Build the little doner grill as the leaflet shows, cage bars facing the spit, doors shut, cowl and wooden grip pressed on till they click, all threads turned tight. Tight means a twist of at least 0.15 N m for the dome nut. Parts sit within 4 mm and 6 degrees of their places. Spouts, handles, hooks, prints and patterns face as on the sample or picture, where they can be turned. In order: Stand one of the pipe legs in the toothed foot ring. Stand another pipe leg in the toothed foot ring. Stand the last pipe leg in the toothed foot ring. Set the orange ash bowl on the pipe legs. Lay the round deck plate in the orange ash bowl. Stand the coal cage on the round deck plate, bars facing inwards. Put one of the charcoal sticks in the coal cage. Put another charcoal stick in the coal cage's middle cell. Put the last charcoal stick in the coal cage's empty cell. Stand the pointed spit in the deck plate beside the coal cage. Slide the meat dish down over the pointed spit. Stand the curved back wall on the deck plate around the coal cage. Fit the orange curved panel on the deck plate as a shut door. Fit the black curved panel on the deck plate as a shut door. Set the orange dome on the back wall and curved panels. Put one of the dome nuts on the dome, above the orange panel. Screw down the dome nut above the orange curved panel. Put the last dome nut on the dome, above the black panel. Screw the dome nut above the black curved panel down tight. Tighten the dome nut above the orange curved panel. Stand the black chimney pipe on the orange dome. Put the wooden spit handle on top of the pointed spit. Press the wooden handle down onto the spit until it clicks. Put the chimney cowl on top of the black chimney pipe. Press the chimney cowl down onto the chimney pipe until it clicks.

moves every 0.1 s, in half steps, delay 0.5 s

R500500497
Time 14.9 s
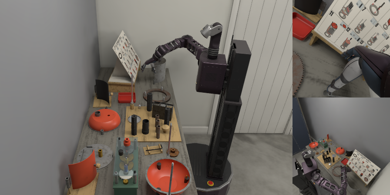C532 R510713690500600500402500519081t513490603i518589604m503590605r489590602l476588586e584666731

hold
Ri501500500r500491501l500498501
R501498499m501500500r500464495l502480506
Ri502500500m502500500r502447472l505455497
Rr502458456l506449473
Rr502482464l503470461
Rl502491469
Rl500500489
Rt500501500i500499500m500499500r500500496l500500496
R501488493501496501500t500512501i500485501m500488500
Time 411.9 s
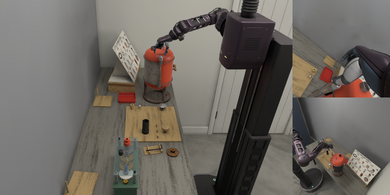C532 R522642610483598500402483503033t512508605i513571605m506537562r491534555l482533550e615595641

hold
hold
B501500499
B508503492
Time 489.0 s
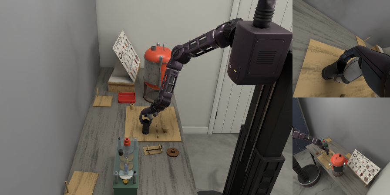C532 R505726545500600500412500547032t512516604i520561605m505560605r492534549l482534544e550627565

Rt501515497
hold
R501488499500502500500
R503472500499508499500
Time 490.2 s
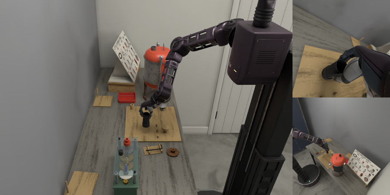C532 R506712547501600499415501553031t513516605i520560605m506559605r492536547l482535543e549618573

R511404559500504500500
R511408565500504500500
R510412569501504499500
R510414572501506499500
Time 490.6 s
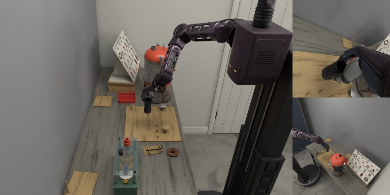C532 R507692555502600498418502557031t513516605i520560605m506559605r492536547l482535543e554604585

R511418574500506500500
R510420578500508500500
R509424582500508500500
R509430585500508500500
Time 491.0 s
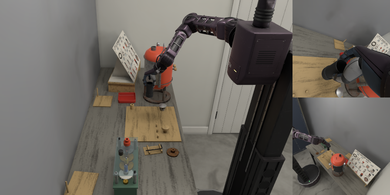C532 R510673567501600498420502559031t513516605i520560605m506559605r492536547l482535543e567593597

R509434588501508501500
R510436592501510501500
R509440593501512501500
R509446596500512500500
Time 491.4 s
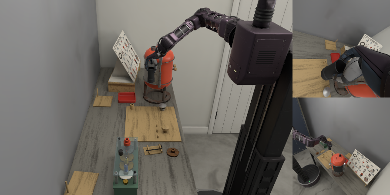C532 R512656583502600498422503563031t513516605i520560605m506559605r492536547l482535543e583587603

R506450599500512500500
R507456600503514500500
R506460602503516500500
R506466605501516501500
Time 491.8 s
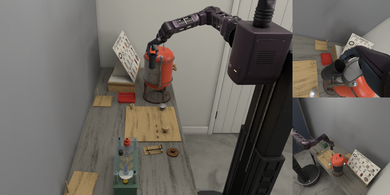C532 R513643602501600498426502567031t512516605i520560605m506558605r492536547l482535543e595586606

R506474602501518501500
R504482595501518501500
R504492575503516500500
R502500552504512501500
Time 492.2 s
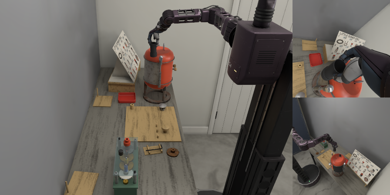C532 R515633622501600498432502574031t512516605i520560605m506558605r492536547l482535543e599585606

R501504527504510501500
R501502510
hold
hold
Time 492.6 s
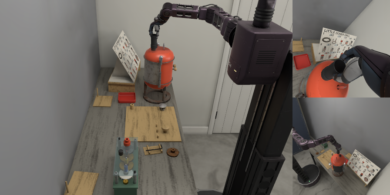C532 R516628643500600497442502581031t512516605i520560605m506558605r492536547l482535543e595585606

hold
hold
hold
R500498494
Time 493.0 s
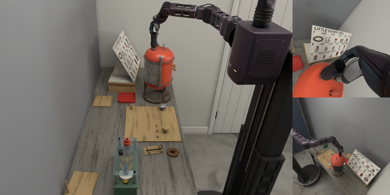C532 R516628651499600499447501585031t512516605i520560605m506558605r492536547l482535543e592584605

hold
R500498494
hold
hold
